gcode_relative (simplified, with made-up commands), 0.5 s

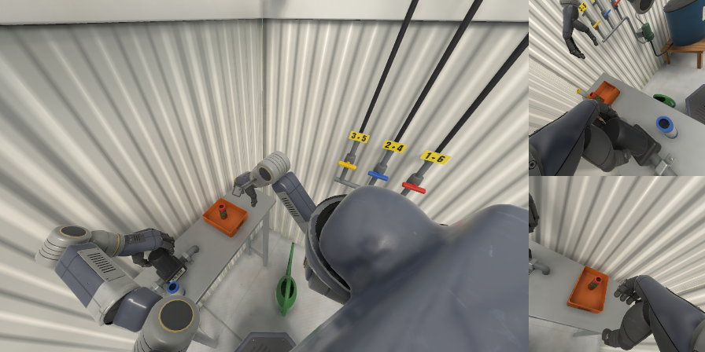R 440 -309 224, 0 0 -100, 100 -1 0, 60, tips 15 9 124, 21 84 125, 4 84 125, -13 84 122, -28 87 109. L 504 13 142, 1 0 -100, 10 99 0, 47, tips 16 -16 124, 22 -79 126, 4 -78 126, -13 -71 122, -28 -74 109. Base. Camera 93 -60 722, 53 -52 -68, -70 -71 0

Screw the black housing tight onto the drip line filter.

T2 G91 G1 X0.4 Y-0.3 Z1.0 A0.0 B0.0 C0.5 S50.2
T2 M100 (thumb) -0.7 33.4 8.3
T2 M100 (index) 1.5 -20.9 3.1
T2 M100 (middle) -0.4 -14.4 2.8
T2 M100 (ring) 0.0 -2.6 0.0
T2 M100 (little) -0.1 -2.7 0.0
